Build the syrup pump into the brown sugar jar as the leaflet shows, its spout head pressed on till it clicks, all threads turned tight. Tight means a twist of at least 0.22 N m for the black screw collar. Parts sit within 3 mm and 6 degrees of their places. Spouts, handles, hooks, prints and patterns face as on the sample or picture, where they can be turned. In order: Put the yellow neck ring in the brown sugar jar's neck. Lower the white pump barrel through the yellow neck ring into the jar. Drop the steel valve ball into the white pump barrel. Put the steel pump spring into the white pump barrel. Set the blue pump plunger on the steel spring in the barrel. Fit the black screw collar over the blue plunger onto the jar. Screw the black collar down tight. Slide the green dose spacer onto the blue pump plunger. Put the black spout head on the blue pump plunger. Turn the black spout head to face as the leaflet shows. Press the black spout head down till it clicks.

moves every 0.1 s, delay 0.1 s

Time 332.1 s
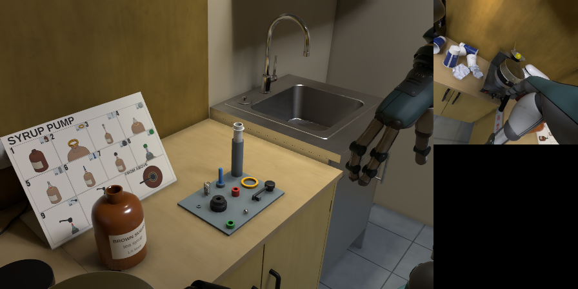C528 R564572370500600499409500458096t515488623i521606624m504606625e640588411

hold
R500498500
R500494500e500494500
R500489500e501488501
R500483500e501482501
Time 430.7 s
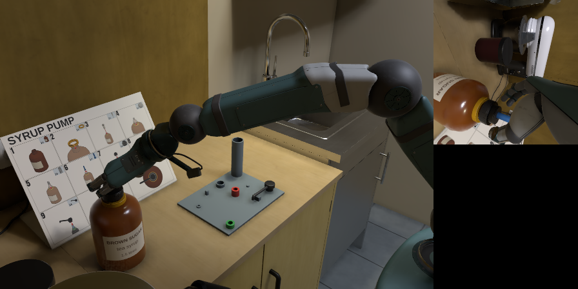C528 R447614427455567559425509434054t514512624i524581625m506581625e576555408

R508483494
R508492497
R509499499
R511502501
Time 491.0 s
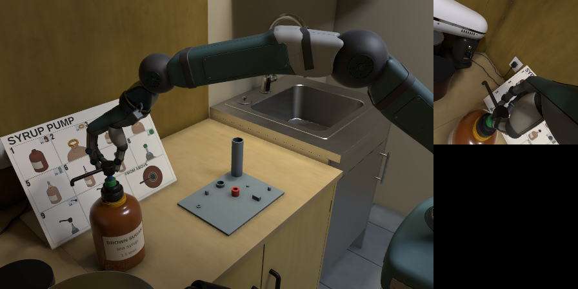C528 R443607431495599491405498530020t518527624i524563625m502560624e561546415

R500501502
R500500501
R501500501
hold
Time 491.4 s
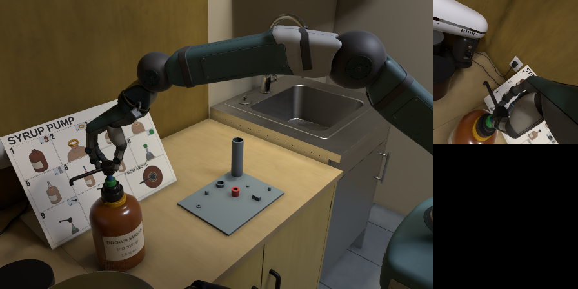C528 R443607431496600491405499530020t518527624i523563625m501560624e560546415

Rt501536485i497480493m504486494
Rt500530489i498484494m504489495
Ri498483494
Rm501487494
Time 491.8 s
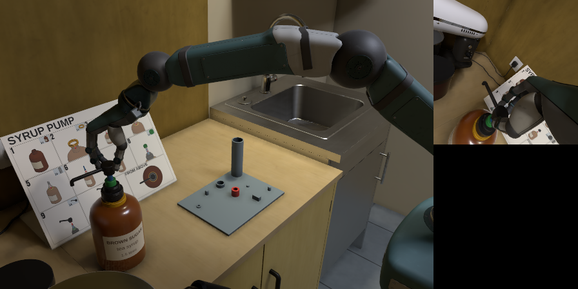C528 R443607431496600491405499530021t518526624i524564626m505562625e561546415

hold
hold
hold
hold
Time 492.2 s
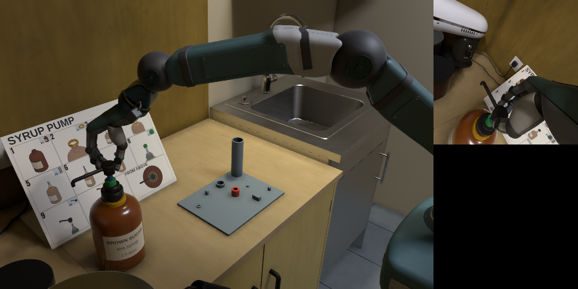C528 R443607431496600491405499530021t517526624i525563626m505562625e561546415

hold
hold
Rt502531488i496484494
Rt502528490i497486495m501488494
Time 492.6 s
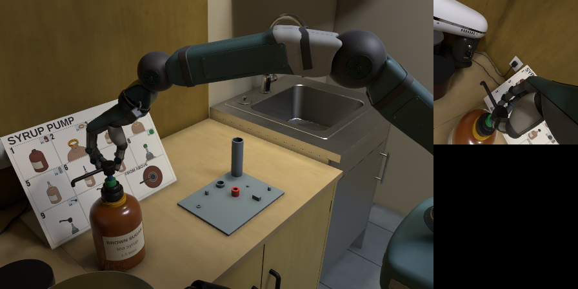C528 R443607431496600491405499530021t517526624i525563626m505562625e561546415

Rt501521494i498489497m501491496
Rt500516495i498491497m501493497
R500500501498502500500t500513497i498492498m500494498
R501500501496505501500t500511497i498493498m500495498
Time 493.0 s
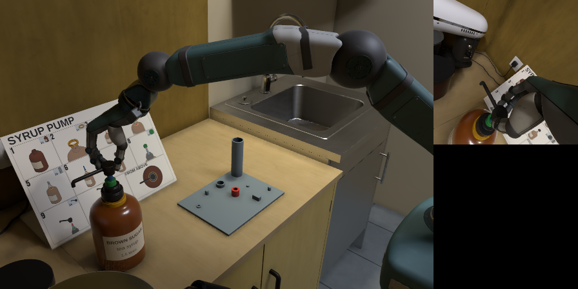C528 R443607431496600491405499530022t518526624i525564626m506562625e561546415

R501500501494508502500t500510498i498494498m500496498
R502500502493510503500t500509498i498495498
R501500502494509503500t501508499i499496499m500497499
R501500501495507502500
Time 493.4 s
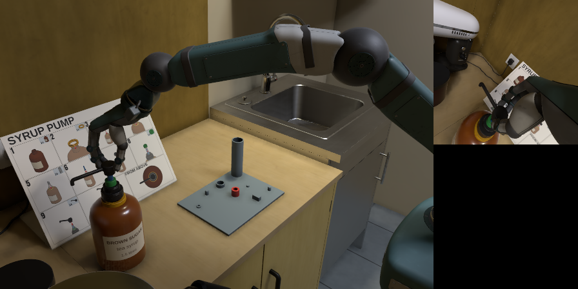C528 R443607431491598483409499542023t517525624i524564625m506562624e562544415

hold
Rt501507498i499496499m501498499
hold
Rm500498500
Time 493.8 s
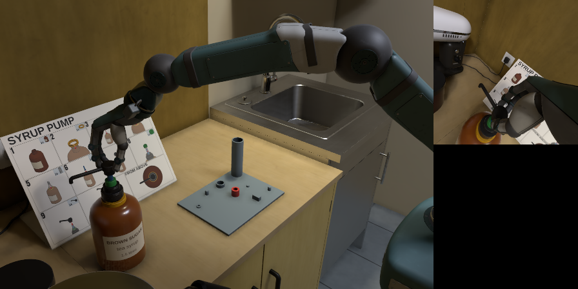C528 R443607432489597480411499546024t518525625i525564626m506562624e563543415

hold
hold
R500500500499501500500
R500500500498502501500
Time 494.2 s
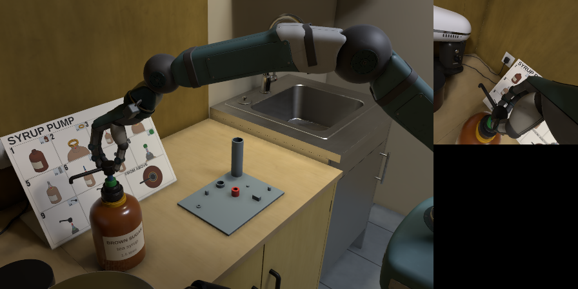C528 R443607432489597480411499546024t518525624i524564626m505563625e562544415

R500500500498503501500
R500500500498502501500t500504499i500498499
Rt500501500i500499500m500499500
Rt500499500i500501500m500501500
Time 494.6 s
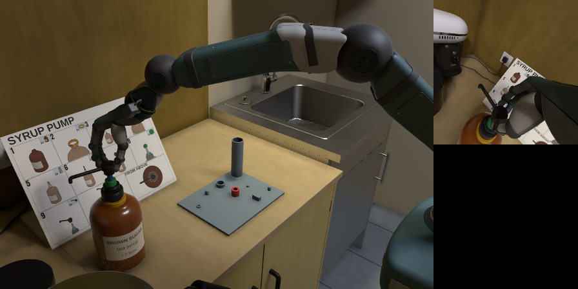C528 R443607432487597479413499549024t518524624i525564626m505562625e563543415

Rt500497500i500503500m500504500
Rt500495500i500507500m500507500
Rt499491500i499512500m500513500
Rt498496500i499509500
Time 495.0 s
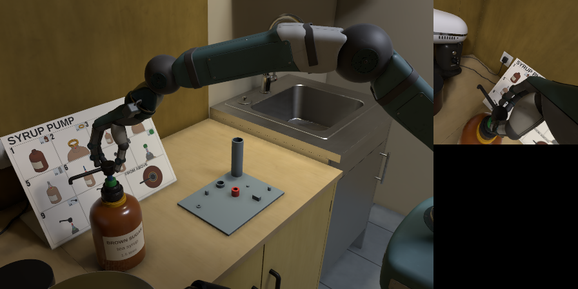C528 R443607432487597478413499549038t517518624i525572626m505571625e563543415

Rm501506500
Ri500501500
Rt499501500
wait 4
R500498500t500497500i500502499m500503500
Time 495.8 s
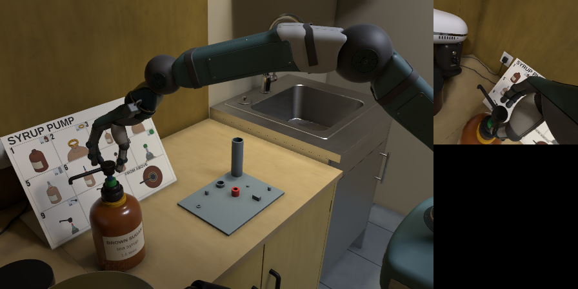C528 R443607432487597478413499549044t515517624i524577626m506576625e563543415

R501493501
R502487502500501500500t500493500i500506500m500506500
R503483502499501500500t500492500i500508500m500508500
R506481502499502501500
